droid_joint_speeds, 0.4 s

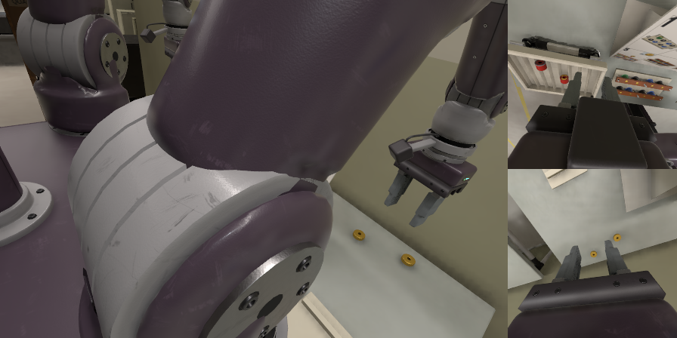R joints 0 31 19 92 0 39 10, 484 -189 214, -1 1 -100, 18 98 0, 46. L joints 44 6 37 94 0 42 -45, 323 439 265, 0 0 -100, 0 -100 0, 40. Torso joints 853. Base. Camera 22 -274 514, 54 62 -57, 80 -59 11

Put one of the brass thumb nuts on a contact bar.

[0.00, -0.01, 0.00, 0.01, 0.00, -0.01, 0.00, 0.51, 0.01, 0.00, 0.00, 0.00, 0.00, 0.00, -0.01, 0.57, 0.000, 0.084, -0.052, 0.001]
